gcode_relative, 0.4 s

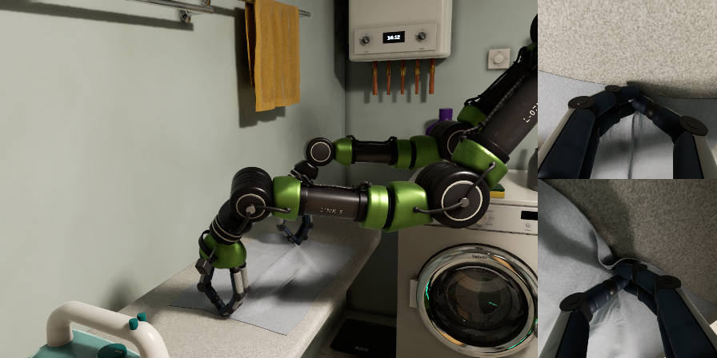R 675 97 896, -3 -1 -100, -79 -61 3, 0, tips 0 -6 144, 12 -5 144, -12 0 146. L 653 489 893, -3 0 -100, 100 -1 -3, 0, tips 0 14 141, 12 4 141, -12 4 143. Camera 219 1181 1318, 43 -88 -22, -90 -43 -4

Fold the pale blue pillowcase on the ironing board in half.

T1 G91 G1 X0.1 Y-0.1 Z4.6 A0.0 B0.0 C0.0 S0.1
T1 M100 (thumb) 0.0 -0.4 1.0
T2 G91 G1 X-0.3 Y0.0 Z7.0
T2 M100 (thumb) 0.0 -0.9 -0.3
